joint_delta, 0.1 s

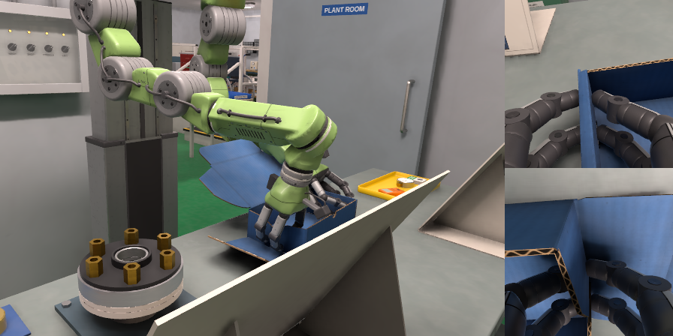R joints -9 26 45 18 135 131 -128, 554 -111 900, -26 0 -97, 0 -100 0, 0, tips 18 -9 144, 18 3 142, -18 6 143, -18 -6 143. L joints -16 -34 55 73 143 50 -84, 582 123 920, 83 4 -56, -5 -99 -14, 6, tips 19 9 144, 18 -13 145, -18 -8 144, -18 14 145. Torso joints 769. Base. Camera 999 -721 1269, -62 74 -27, 76 65 5

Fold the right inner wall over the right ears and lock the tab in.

R500507480497505491506500t500519490i500476484m500473483r500529482 L494517456488455441578494t500499499i500508497m500503499r500491497 T498 B500500500
